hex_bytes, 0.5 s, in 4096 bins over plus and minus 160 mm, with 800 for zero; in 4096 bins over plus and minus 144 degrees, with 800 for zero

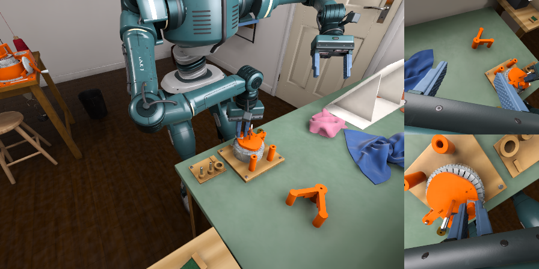R 125 469 545, -1 100 0, -100 -1 -10, 13. L 400 284 608, -12 64 -76, -99 -1 15, 79. Base. Camera 570, -2 65 76, 100 3 0

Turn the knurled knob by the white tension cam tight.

7FC7FE7FB8007FE804C9A800800800800800800482800800800
